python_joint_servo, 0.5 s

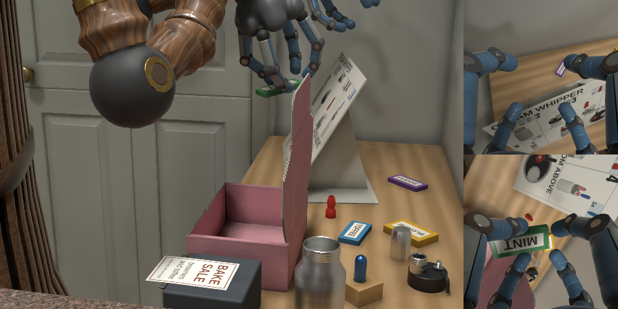R joints 65 24 -108 135 12 -105 86, 490 -32 282, 38 14 -92, 81 -54 25, 50, tips 0 -37 179, 32 0 177, 0 32 177, -38 2 179. L joints 70 31 -69 116 48 -79 120, 723 256 371, 58 -41 -71, 0 -86 50, 90, tips 0 55 179, 55 0 178, 0 -54 178, -54 0 178. Torso joints 575. Base. Camera 188 -1175 494, 16 94 -30, 99 -16 0
right.servo_j([1.133, 0.423, -1.880, 2.365, 0.212, -1.837, 1.494])
right.gripper.move(0.050)
right.move_thumb(0.000, -0.037, 0.179)
right.move_index(0.032, 0.000, 0.177)
right.move_middle(0.000, 0.032, 0.177)
right.move_ring(-0.038, 0.002, 0.179)
left.servo_j([1.215, 0.546, -1.210, 2.027, 0.838, -1.385, 2.097])
left.gripper.move(0.090)
left.move_thumb(0.000, 0.055, 0.179)
left.move_index(0.055, 0.000, 0.178)
left.move_middle(0.000, -0.054, 0.178)
left.move_ring(-0.054, 0.000, 0.178)
torso.move(0.575)
base.move(0.000, 0.000, 0.000)

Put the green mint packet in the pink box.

right.servo_j([1.372, 0.551, -2.298, 2.364, 0.103, -1.792, 1.973])
right.gripper.move(0.034)
right.move_thumb(0.000, -0.033, 0.177)
right.move_ring(-0.031, -0.003, 0.176)
left.servo_j([1.215, 0.546, -1.211, 2.027, 0.837, -1.385, 2.097])
left.move_middle(0.000, -0.055, 0.178)
left.move_ring(-0.055, 0.000, 0.178)
